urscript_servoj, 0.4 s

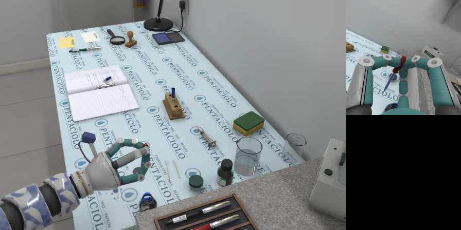R joints -56 -10 1 24 49 14 56, 472 51 196, 88 47 9, 48 -87 -11, 4, tips 0 -15 132, 6 4 132, -7 4 131. Torso joints 801. Camera 484 -490 723, 7 79 -62, 100 -8 0
servoj([-0.9790, -0.1726, 0.0241, 0.4116, 0.8501, 0.2369, 0.9721])
rq_move(248)
set_thumb([0.000, -0.015, 0.132])
set_index([0.006, 0.004, 0.132])
set_middle([-0.007, 0.004, 0.131])
set_torso([0.801])

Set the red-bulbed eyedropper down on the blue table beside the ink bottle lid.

servoj([-0.8400, -0.1576, 0.0887, 0.4435, 0.8708, 0.0442, 0.9362])
rq_move(255)
set_thumb([0.000, -0.009, 0.129])
set_index([0.001, -0.001, 0.128])
set_middle([-0.002, 0.001, 0.127])
